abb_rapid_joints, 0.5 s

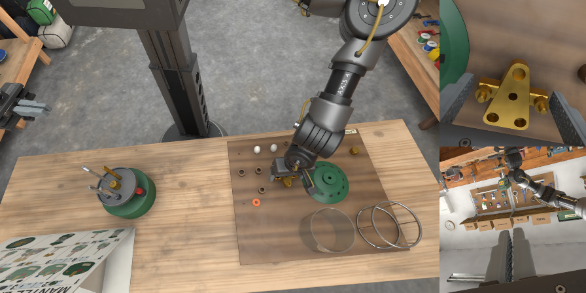R joints 49 54 -70 119 -13 27 60, 428 -86 345, -1 100 0, -100 -1 1, 4. L joints 80 67 -124 90 -47 -4 -53, 394 549 39, 0 0 -100, 25 -97 0, 90. Torso joints 930. Base. Camera 651 413 735, -43 -13 -89, -17 98 -6
T_ROB_R: MoveAbsJ [49.0,54.5,-70.0,118.8,-12.9,27.2,60.0], vmax, fine, tool0;
T_ROB_R: g_MoveTo 4.1;
T_ROB_L: MoveAbsJ [79.7,67.2,-124.1,89.8,-46.6,-3.7,-53.2], vmax, fine, tool0;
T_ROB_L: g_MoveTo 89.7;
Set_torso [929.7];
Set_base [0.0,0.0,0.0];

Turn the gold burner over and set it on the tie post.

T_ROB_R: MoveAbsJ [49.0,54.4,-70.0,118.7,-12.9,27.2,60.0], vmax, fine, tool0;
T_ROB_R: g_MoveTo 44.1;
T_ROB_L: MoveAbsJ [79.2,67.1,-124.1,89.7,-46.1,-3.9,-53.2], vmax, fine, tool0;
T_ROB_L: g_MoveTo 49.6;
